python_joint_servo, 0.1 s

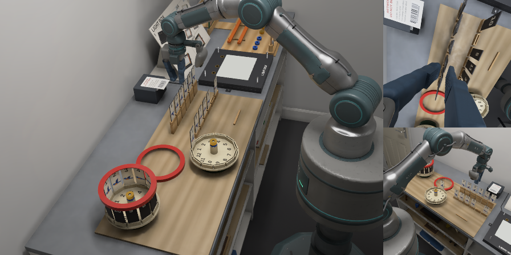R joints 35 50 68 0 62 -107, 597 -394 198, 0 0 -100, -95 31 0, 16. Torso joints 260. Base. Camera 455 1032 1175, 6 -75 -65, -100 -2 -7
arm.servo_j([0.608, 0.871, 1.181, -0.001, 1.087, -1.864])
arm.gripper.move(0.016)
torso.move(0.260)
base.move(0.000, 0.000, 0.000)

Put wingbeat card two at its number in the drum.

arm.servo_j([0.607, 0.884, 1.192, -0.001, 1.062, -1.864])
